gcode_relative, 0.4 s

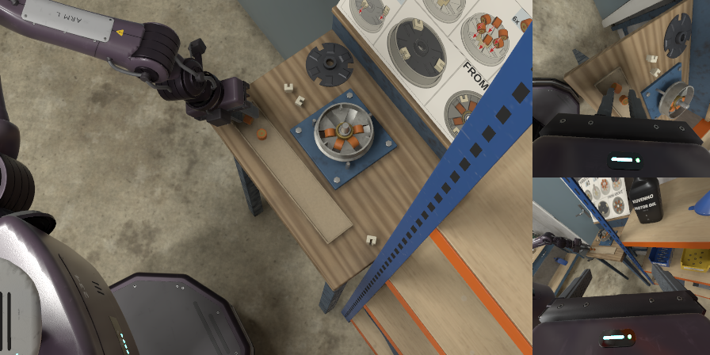R 348 -390 316, 52 69 -51, 54 -72 -43, 110. L 471 281 45, 43 -18 -89, 81 -37 46, 25. Base. Camera 332 -192 1291, 9 26 -96, 89 -46 -4

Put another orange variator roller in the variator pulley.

T1 G91 G1 X0.1 Y-0.3 Z-0.1
T2 G91 G1 X0.5 Y-2.1 Z0.3 A22.2 B1.6 C-28.1 S25.5
